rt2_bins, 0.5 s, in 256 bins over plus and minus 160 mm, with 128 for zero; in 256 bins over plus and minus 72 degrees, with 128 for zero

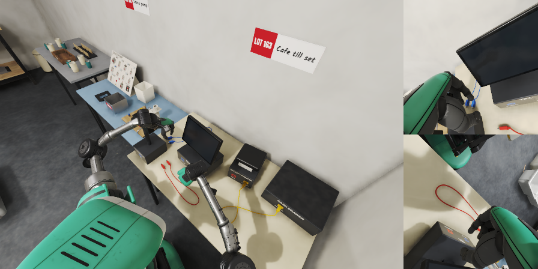R 438 193 203, 60 49 -63, -76 10 -64, 17, tips 15 24 124, 15 70 125, 6 44 74, -10 40 66, -22 39 60. L 422 431 255, 2 -2 -100, -88 -47 0, 12, tips 15 -27 124, 15 -66 125, 6 -44 74, -10 -41 66, -21 -39 60. Base. Camera 222 -195 963, 37 57 -74, 85 -52 2

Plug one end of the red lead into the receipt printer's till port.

0 128 128 128 128 128 128 208 128 128 128 128 128 128 128 128 128 128 128 128 128 128 128 128 128 128 128 128 128 222 128 128 128 128 128 128 128 128 128 128 128 128 128 128 128 141 75 128
